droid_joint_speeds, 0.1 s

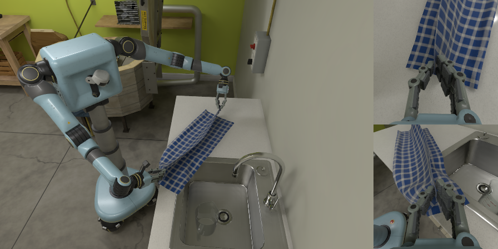R joints 46 -8 34 61 -82 83, 581 54 1016, -3 91 -42, 100 4 -1, 2. L joints 17 59 42 96 -85 72, 409 640 1010, 38 -51 -77, -86 -49 -10, 2. Torso joints 611. Camera 1243 -339 2031, -56 47 -68, 65 76 -1

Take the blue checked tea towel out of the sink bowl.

[0.30, -0.03, -0.67, -0.05, 0.38, -0.27, 1.00, 0.20, -0.15, -0.05, -0.49, 0.13, 0.15, 1.00, 0.000]
